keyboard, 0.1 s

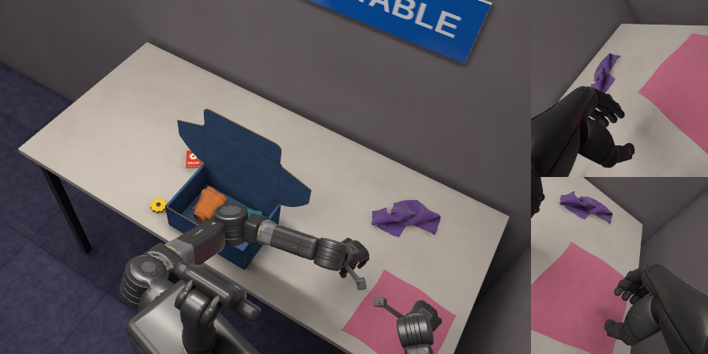R 444 1346 510, -1 100 0, 65 0 76, 40, tips 15 19 124, 21 74 125, 4 74 125, -12 75 122, -28 77 109. L 304 1360 677, 1 100 2, -79 2 -62, 42, tips 15 -19 125, 21 -75 126, 4 -75 125, -13 -76 122, -28 -78 110. Base. Camera 2297, 3 81 59, 100 -4 0

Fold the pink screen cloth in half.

R> d13 f10 q2 L> d8 f7 s4 q1 x1
